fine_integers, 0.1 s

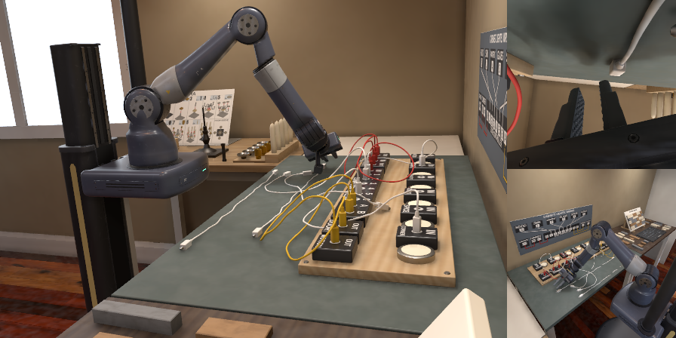R 522 315 860, 8 86 -50, -93 -11 -34, 21. Base. Camera 815 -1194 1187, -34 91 -22, 94 33 -7
52214,31503,85988,-17486,12685,6362,2084,0,0,0

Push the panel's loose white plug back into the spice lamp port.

52248,31398,89381,-17482,12689,6354,2084,4,2,0
